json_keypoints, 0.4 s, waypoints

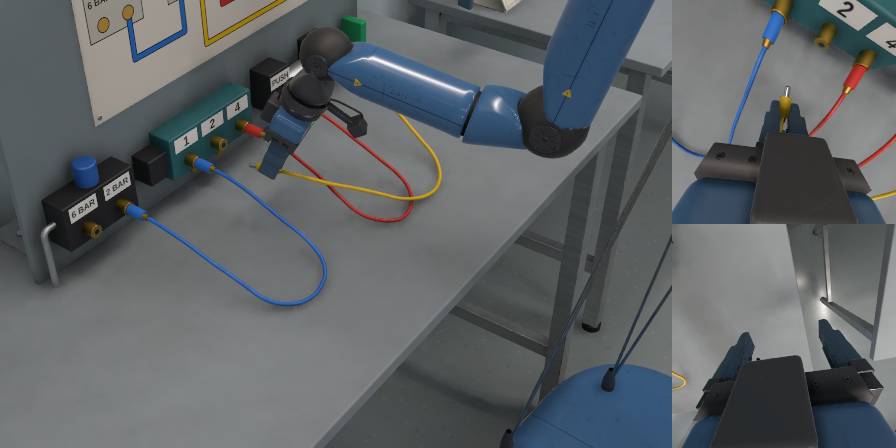R 580 -241 134, 9 0 -100, 0 -100 0, 94. L 540 384 88, 38 15 -91, 37 -93 0, 15. Base. Camera -362 1274 955, 52 -60 -61, -76 -65 -1
{"right": {"points": [570.1, -240.7, 253.5, 580.4, -183.7, 134.0, 580.5, -297.7, 133.9]}, "left": {"points": [493.5, 365.0, 197.6, 545.9, 367.5, 88.3, 533.2, 399.6, 88.4]}, "base": [0.0, 0.0, 0.000]}

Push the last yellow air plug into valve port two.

{"left": {"points": [536.3, 378.6, 203.3, 587.7, 374.3, 94.5, 585.5, 394.2, 94.5]}}
